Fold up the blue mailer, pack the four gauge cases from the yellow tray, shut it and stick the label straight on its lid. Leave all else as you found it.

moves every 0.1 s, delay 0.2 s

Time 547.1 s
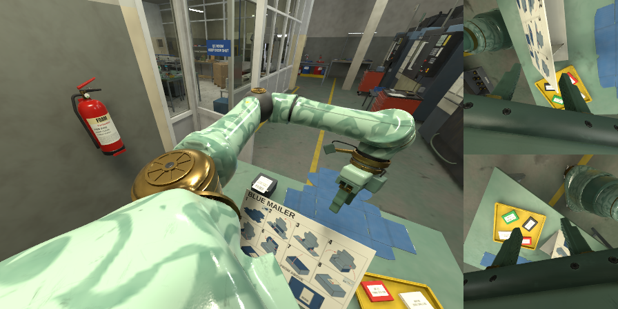C536 R609591216500600500405500470060e590543147 L569598319483597484581523554060e512541359 E572536

L484523517493486509500
L485523516493486509500
L485523516493486509500
L486522515494487509500
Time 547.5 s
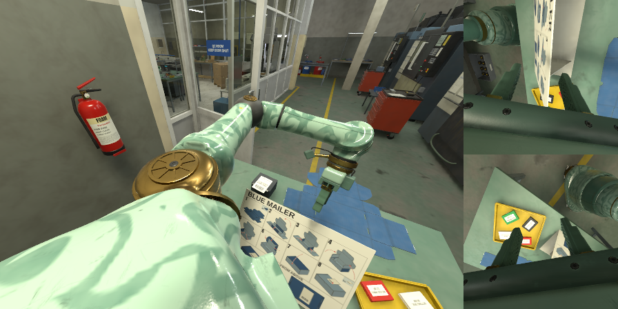C536 R609591216500600500405500470060e590543147 L562608326475592469564539566060e506547361 E572536

L491514509497492505500
L497504503
L500499500500500500500
hold
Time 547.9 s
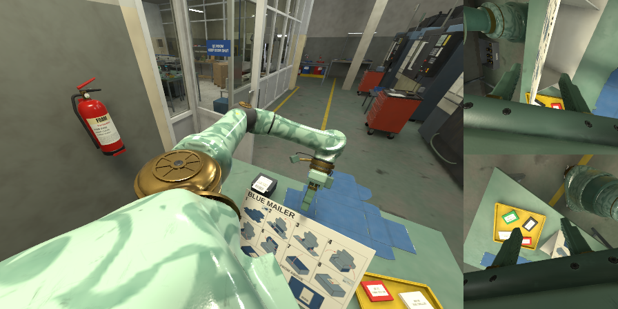C536 R609591216500600500405500470060e590543146 L557616331472587459549550572060e503550362 E572536

hold
L497510495
L493519490
L492522488
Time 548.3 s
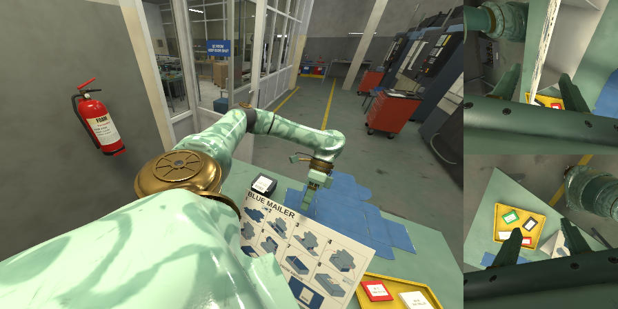C536 R609591216500600500405500470060e590543147 L557616332472587459549550572060e504550362 E572536

L492522489
L492523489
L493521489
L496512493
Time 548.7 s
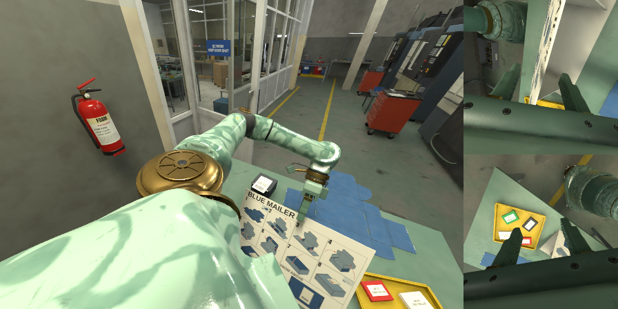C536 R609591216500600500405500470060e590543147 L554626326472587459549550572060e503555362 E572536

L498504498
hold
L499499500500500500492
L500499500
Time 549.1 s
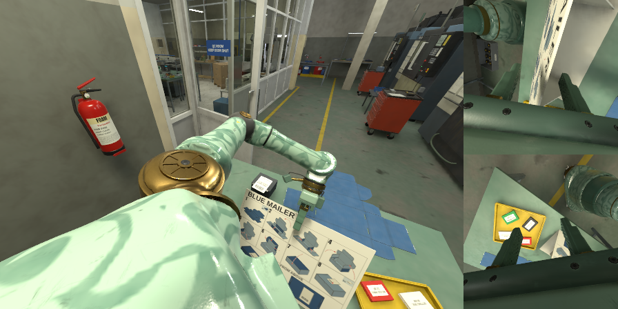C536 R609591216500600500405500470060e590543147 L552631324472587459549550572060e503557362 E572536

L500499500500500500492
hold
L499500500500500500492
hold
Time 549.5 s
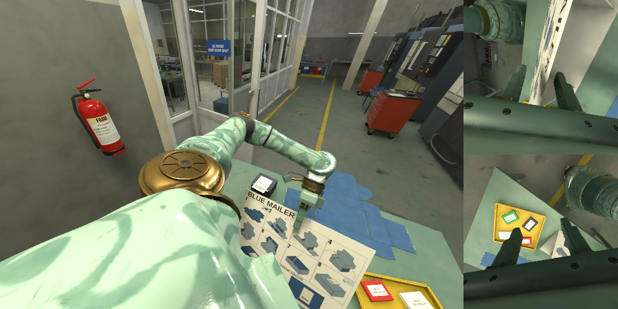C536 R609591216500600500405500470060e590543147 L552631324472587459549550571044e503556362 E572536

L500500500500500500492
hold
L500499499500500500492
hold
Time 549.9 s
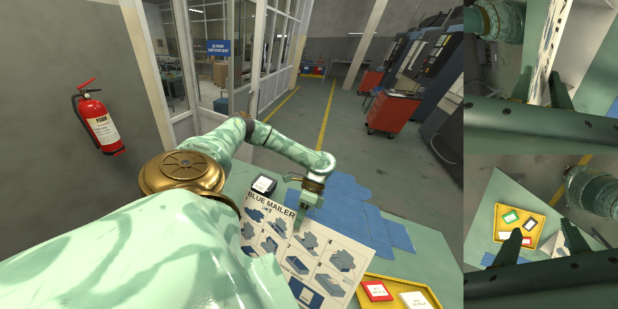C536 R609591216500600500405500470060e590543147 L552631324472587459549550571028e503557362 E572536

L499500500500500500492
hold
L500500500500500500495
L500499500
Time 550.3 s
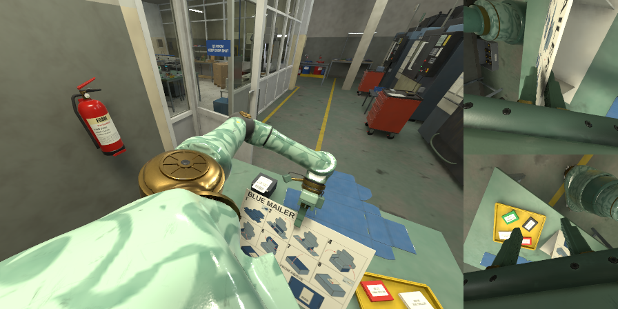C536 R609591216500600500405500470060e590543147 L552631324471587459549550571012e503557362 E572536

L499499499500500500497
hold
L500499500
L500499500
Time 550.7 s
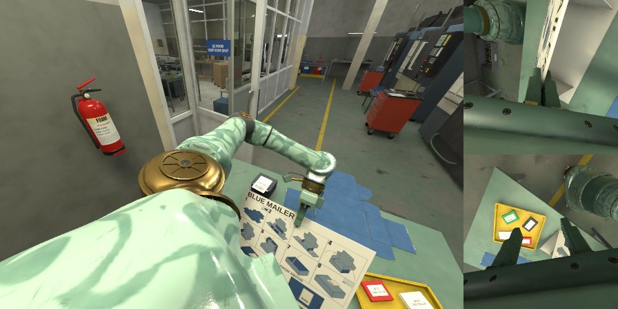C536 R609591216500600500405500470060e590543147 L552631324472587459549550572003e503557362 E572536

hold
L500498500
L500492500
L497484501500501500500
L486479510500506500500
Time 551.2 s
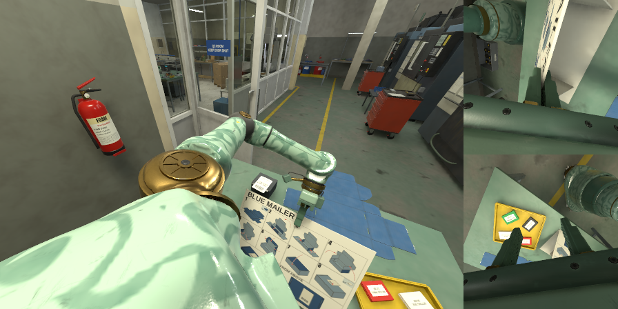C536 R609591216500600500405500470060e590543147 L552630324472587459549550572003e503556362 E572536

L475477520499511500500
L469485524499513500500
L468494524499514500500
L468499524500514500500
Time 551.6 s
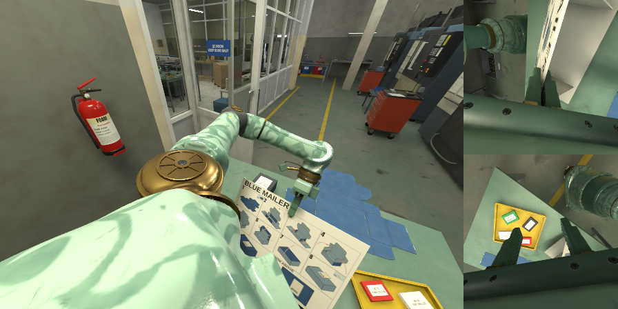C536 R609591216500600500405500470060e590543147 L543622331466587464559550564003e495552364 E572536

L468500524500514500500
L468499523500514501500
L467499523500514501500
L467499523499513500500
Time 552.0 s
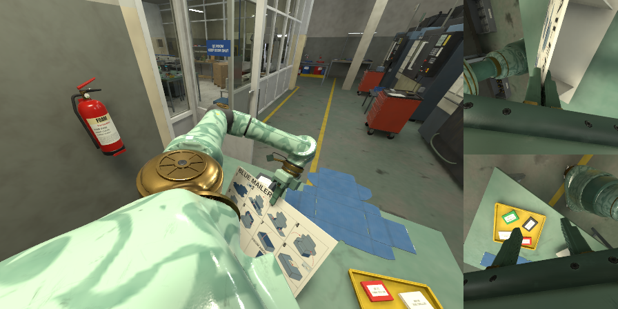C536 R609591216500600500405500470060e590543147 L529622342459587472571550550003e484551366 E572536

L467499524499513500500
L468499523500514501500
L468499523501514501500
L467499522500513501500
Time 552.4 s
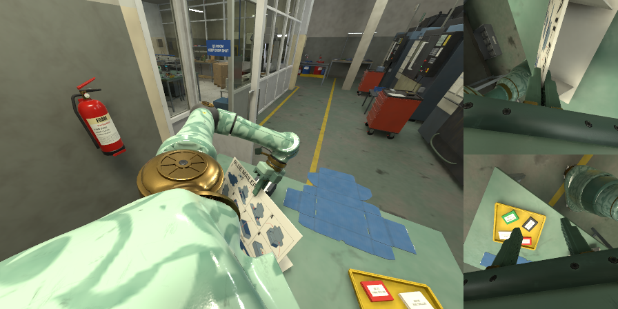C536 R609591216500600500405500470060e590543147 L515622352454587481580549533003e473550366 E572536

L466499522500513501500
L466499523500514501500
L467499523500514501500
L467499522500513501500
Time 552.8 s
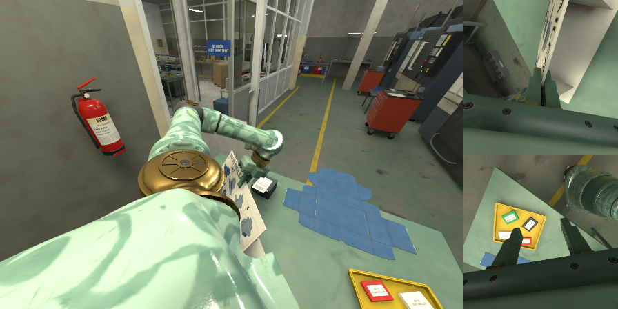C536 R609591216500600500405500470060e590543147 L503622361451587490585549518003e464549364 E572536

Re499500500 L466499522500513501500e471498490
L466498522500513501500
L465498523500513501500
L465498523500513501500
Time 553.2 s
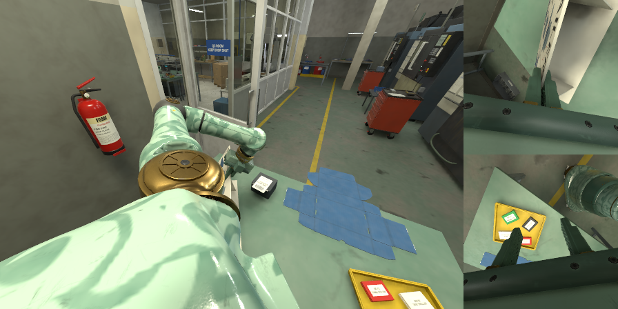C536 R609590216500600500405500470060e590542146 L486621373450587502587550497003e448546360 E572536

L465499522500513501500
L465499522500514501500
L465498523500514501500
L465498523500513501500e471513479
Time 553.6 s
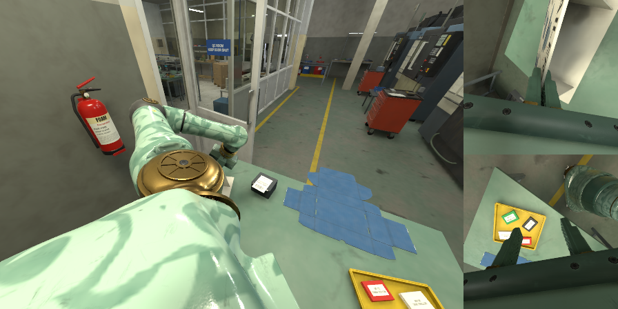C536 R609590216500600500405500470060e590542146 L471621383452587513584549478003e435544353 E572536

Re499499500 L464500523500513501500e473518477
L464510523500513501500e479515479
L466519521501512501500e485514483
L479517513501508501500
